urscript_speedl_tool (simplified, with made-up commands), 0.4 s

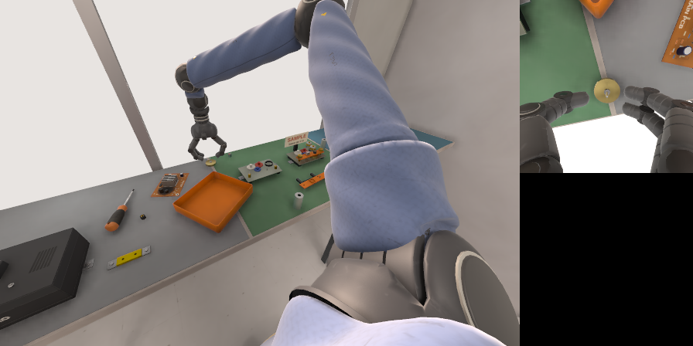R -243 447 717, 1 100 0, -98 1 -18, 53, tips 0 -39 162, 15 37 164, -15 37 164. Base. Head -40 37. Camera 488, 0 61 80, 100 0 0

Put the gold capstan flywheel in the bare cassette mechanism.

speedl(in_tool([-0.001, 0.000, 0.019, 0.00, 0.00, 0.00]), a=5)
rq_move(166)
set_thumb([0.000, 0.000, 0.000])
set_index([0.000, 0.000, 0.000])
set_middle([0.000, 0.000, 0.000])
set_base([0.000, 0.000, 0.000])
set_head([0.00, 0.00])
